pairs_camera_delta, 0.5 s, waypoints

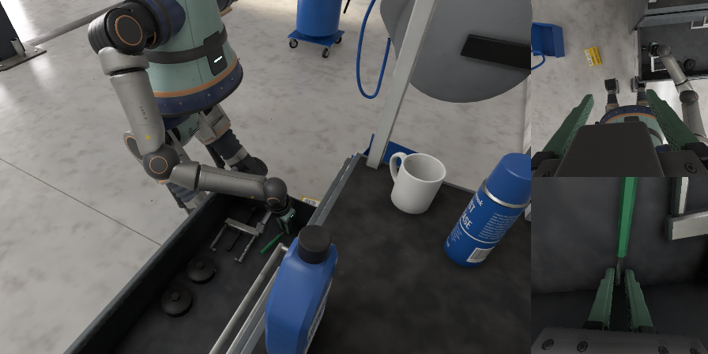R 65 158 1075, 19 54 82, -74 -48 48, 16. L 116 -460 706, 1 71 70, -49 62 -62, 80. Camera 885, -1 -71 -71

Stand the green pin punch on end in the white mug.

R: position x=+0 y=-3 z=-4 rotation rx=-0.4 ry=+0.1 rz=+0.1 grip=-15 | L: position x=+0 y=+0 z=+0
